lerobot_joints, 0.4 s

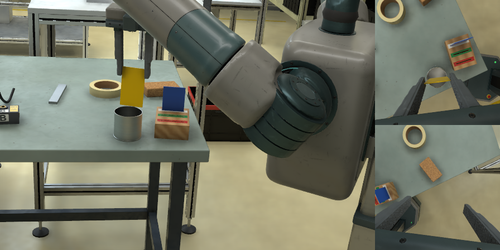R joints -25 130 26 94 126 -83 20, 550 -470 260, 0 0 -100, 0 -100 0, 128. L joints 122 3 -111 91 -57 67 3, 554 -112 174, 3 -11 -99, -96 -28 1, 59. Torso joints 631. Camera -125 1067 634, 37 -84 -40, -90 -43 8
{"right_j1.pos": -25.2, "right_j2.pos": 130.4, "right_j3.pos": 25.8, "right_j4.pos": 94.0, "right_j5.pos": 125.7, "right_j6.pos": -82.8, "right_j7.pos": 19.8, "right_grip.pos": 100, "left_j1.pos": 122.0, "left_j2.pos": 3.0, "left_j3.pos": -111.1, "left_j4.pos": 90.9, "left_j5.pos": -57.0, "left_j6.pos": 66.7, "left_j7.pos": 3.4, "left_grip.pos": 46, "t1.pos": 631.0}

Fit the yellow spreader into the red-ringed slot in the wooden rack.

{"right_j1.pos": -25.1, "right_j2.pos": 130.4, "right_j3.pos": 25.8, "right_j4.pos": 94.0, "right_j5.pos": 125.7, "right_j6.pos": -82.8, "right_j7.pos": 19.7, "right_grip.pos": 100, "left_j1.pos": 129.2, "left_j2.pos": 0.2, "left_j3.pos": -112.5, "left_j4.pos": 104.8, "left_j5.pos": -60.4, "left_j6.pos": 51.3, "left_j7.pos": 26.1, "left_grip.pos": 38, "t1.pos": 630.6}
